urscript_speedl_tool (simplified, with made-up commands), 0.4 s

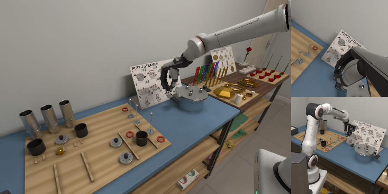R 139 367 751, -2 100 2, -55 -3 83, 17, tips 22 43 177, 34 83 178, 8 81 178, -14 61 80, -31 59 72. Base. Camera 571, 1 50 86, 100 -2 0

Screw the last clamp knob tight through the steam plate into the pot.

speedl(in_tool([-0.203, -0.006, 0.038, 0.00, -0.04, 0.45]), a=5)
rq_move(250)
set_thumb([-0.003, 0.000, -0.002])
set_index([0.000, 0.000, 0.000])
set_middle([0.000, 0.000, 0.000])
set_ring([0.000, 0.000, 0.000])
set_little([0.000, 0.000, 0.000])
set_base([0.000, 0.000, 0.000])
